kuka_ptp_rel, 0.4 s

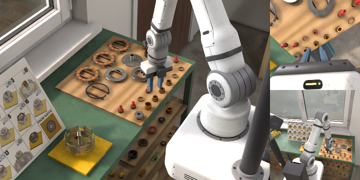R joints 24 32 138 3 10 3, 376 -142 80, 0 1 -100, -51 -86 -1, 31. Torso joints 532. Base. Camera -192 1011 1192, 37 -65 -66, -86 -51 2

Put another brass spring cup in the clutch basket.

PTP_REL {A1 0.60, A2 2.73, A3 -0.35, A4 0.35, A5 -2.39, A6 -0.95}
